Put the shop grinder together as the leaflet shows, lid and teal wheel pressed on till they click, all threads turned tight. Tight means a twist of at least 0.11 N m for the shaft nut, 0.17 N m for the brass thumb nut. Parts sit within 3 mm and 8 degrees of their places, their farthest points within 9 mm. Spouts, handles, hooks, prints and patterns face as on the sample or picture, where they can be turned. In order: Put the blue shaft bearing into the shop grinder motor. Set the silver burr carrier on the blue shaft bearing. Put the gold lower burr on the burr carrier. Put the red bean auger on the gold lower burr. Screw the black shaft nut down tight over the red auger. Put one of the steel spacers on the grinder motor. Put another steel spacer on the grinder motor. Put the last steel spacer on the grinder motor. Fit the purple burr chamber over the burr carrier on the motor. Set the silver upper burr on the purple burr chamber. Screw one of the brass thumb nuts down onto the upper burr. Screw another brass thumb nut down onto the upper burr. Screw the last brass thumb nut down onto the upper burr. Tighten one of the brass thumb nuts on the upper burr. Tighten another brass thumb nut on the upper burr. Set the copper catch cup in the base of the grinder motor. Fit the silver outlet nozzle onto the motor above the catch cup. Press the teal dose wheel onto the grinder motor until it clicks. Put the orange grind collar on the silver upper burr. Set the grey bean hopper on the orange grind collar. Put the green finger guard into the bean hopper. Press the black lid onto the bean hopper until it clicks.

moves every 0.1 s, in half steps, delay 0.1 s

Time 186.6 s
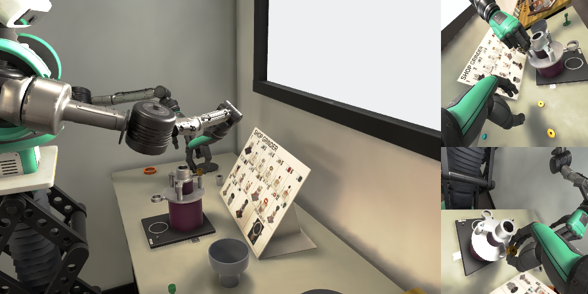C520 R480615506499600500411499546018t516529624i523561625m505562625r490543556l478542551e461554428 L462612556500600500421500561047t515485624i524422625m506422625r490460566l479461560e361570574

hold
R500500500500506500500
R500500500498538499500
R500502500498574499500t500507498i500496499m501497499
R500502500500596500500
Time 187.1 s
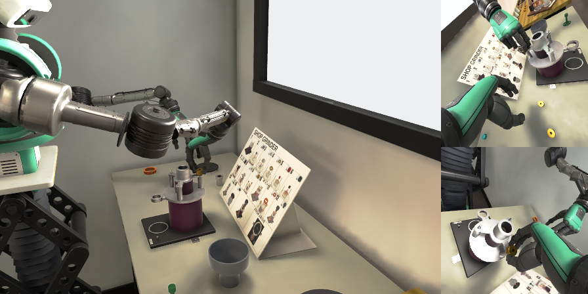C520 R480615506500600499420501560018t516529624i524561625m505562625r490543556l478542551e462555425 L462612556500600499421500561047t515485624i524422625m506422625r490460566l479461560e361570574

R500500500502600501500t500509498m500496499e503504405
R500500500502600501500t501510498i499495499
R500502500500600500500m499494498
R499502502500598500500m500494498e488516453
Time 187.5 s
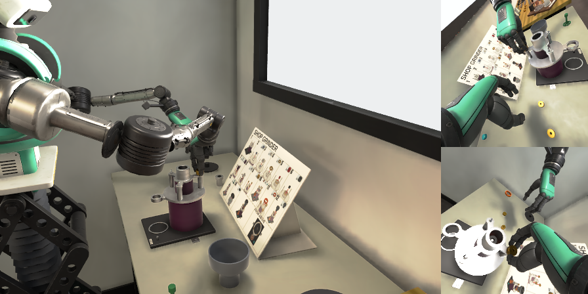C520 R480615506500600499477501597018t515529624i524561625m506563625r490543556l478542551e462556407 L462612556500600500421500561047t515485624i524422625m506422625r490460566l479461560e361570574

R499502502501596498500t501510497e478540470
R500502500501596498500
R500500500501594498500
R502500501501566498500
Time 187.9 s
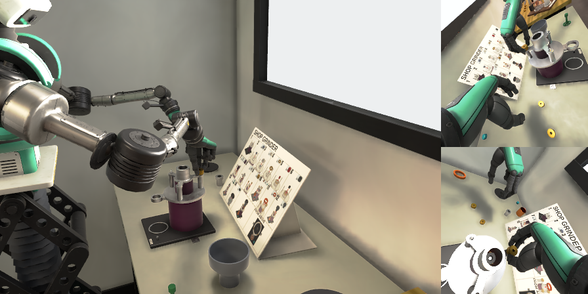C520 R480615506500600499543501590017t514529624i524561625m506563625r490543556l478542551e459561400 L462612556500600500421500561047t515485624i524422625m506422625r490460566l479461560e361570574

R502500501501530498500
hold
Rt503509498i499497499m500495498
R501500498499500502500t502506499i499498499m500497499
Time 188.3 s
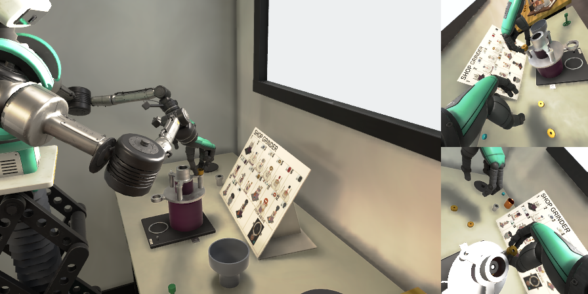C520 R480615506500600500561500579018t514529624i524560625m506563625r490543556l478542551e458564401 L462612556500600500421500561047t515485624i524422625m506422625r490460566l479461560e361570574

R500500500499502502500t501502500i500499500m500499500
Rt499500500i501500500m500501500
R500500500500502500500t499499500i500501500m500501500
R498502499500498500500t499499500i500502500m500502500
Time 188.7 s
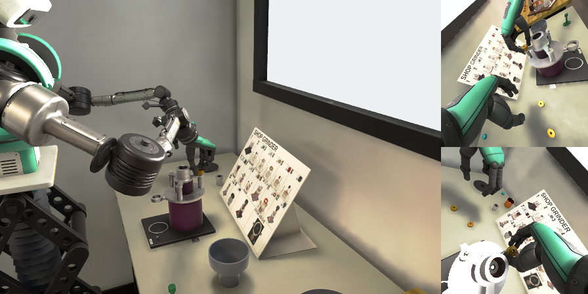C520 R480615506500600500561501579020t515527624i525561626m506564626r490543556l478542551e458564402 L462612556500600500421500561047t515485624i524422625m506422625r490460566l479461560e361570574

R500502497500466500500t500498500i499503500m500503500
R500502497497428500500t500497500i500503500
R503498497500406500500t500499500i500502500e518460494
R503496500502404501500i500504500m500502500r500499502l500498504
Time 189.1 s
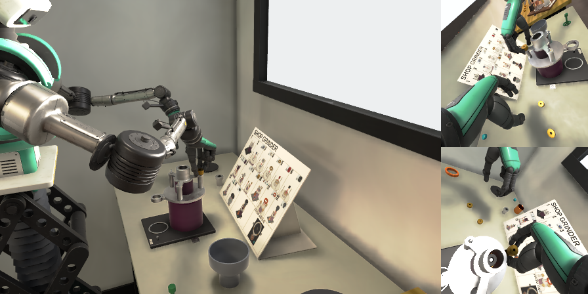C520 R480615506500600498534502594025t514525624i524564625m506567625r490543556l478542551e459562400 L462612556500600500421500561047t515485624i524422625m506422625r490460566l479461560e361570574

R511496509503426500500m500501500r500497504l500499503
R520496525503460500500r500498506
R515498526r500499504l501498503
R492498512t501503500r500499503l501498503
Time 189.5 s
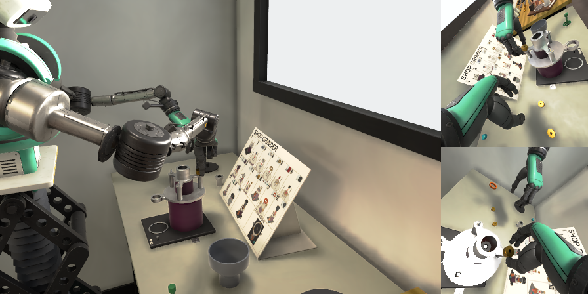C520 R483615508500600499492501600030t514523625i524568625m506568626r490540561l478541554e461558405 L462612556500600500421500561047t515485624i524422625m506422625r490460566l479461560e361570574

R470500501r500500502
R459500499t503507499r500500502l500500502
R464500487t506508499
R479498463t508511499
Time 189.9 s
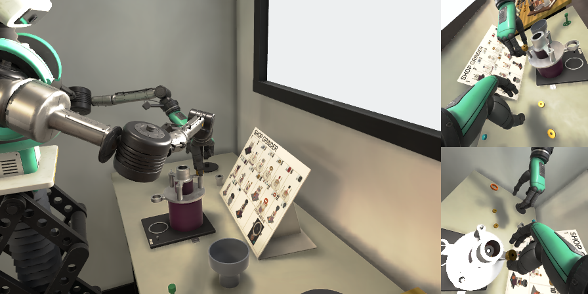C520 R478615508500600500492500600034t511519625i524568625m506568626r490540564l478539557e461558405 L462612555500600500421500561047t515485624i524422625m506422625r490460566l479461560e362570574

R504500459t505510499
R523502473t501501500r500500501l501500501
R536502492t498498500
R542502497t498496500m499494498
